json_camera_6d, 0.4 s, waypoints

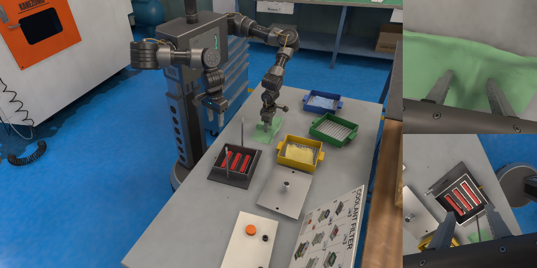R 63 -56 1227, 9 76 64, -68 -43 60, 50. L 373 -40 1597, 9 76 64, -49 59 -64, 56. Base. Camera 1041, -9 -76 -64
{"right": {"position": [0.063, -0.056, 1.227], "rotation": [-0.730, 0.490, -0.476, -0.677, -0.427, 0.600], "gripper": 0.050}, "left": {"position": [0.373, -0.040, 1.597], "rotation": [0.865, 0.257, -0.431, -0.493, 0.594, -0.635], "gripper": 0.056}, "base": [0.000, 0.000, 0.000]}

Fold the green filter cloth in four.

{"right": {"position": [0.063, -0.056, 1.227], "rotation": [-0.730, 0.490, -0.476, -0.677, -0.427, 0.600], "gripper": 0.050}, "left": {"position": [0.375, -0.039, 1.596], "rotation": [0.865, 0.256, -0.431, -0.493, 0.595, -0.635], "gripper": 0.036}, "base": [0.000, 0.000, 0.000]}
